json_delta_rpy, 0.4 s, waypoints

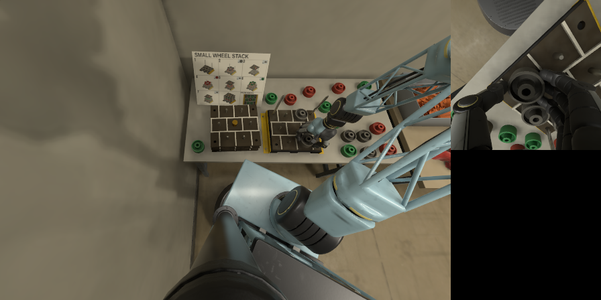R 484 -24 99, 0 1 -100, 32 95 1, 68, tips 0 -46 176, 30 34 177, 0 46 178, -30 35 177. Base. Camera -12 227 868, 29 15 -94, 45 -89 0

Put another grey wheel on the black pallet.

{"arm": {"position": {"x": 0.0, "y": 0.0, "z": -12.0}, "rotation": {"roll": 0.2, "pitch": -0.1, "yaw": -0.1}, "grip": 0.35, "thumb": {"thumb_x": 0.0, "thumb_y": 22.6, "thumb_z": -4.8}, "index": {"index_x": 0.0, "index_y": -8.5, "index_z": -1.8}, "middle": {"middle_x": 0.0, "middle_y": -19.2, "middle_z": -3.0}, "ring": {"ring_x": 0.0, "ring_y": -9.7, "ring_z": -2.0}}, "base": {"forward": -0.3, "left": 0.0, "turn_left": 0.0}}
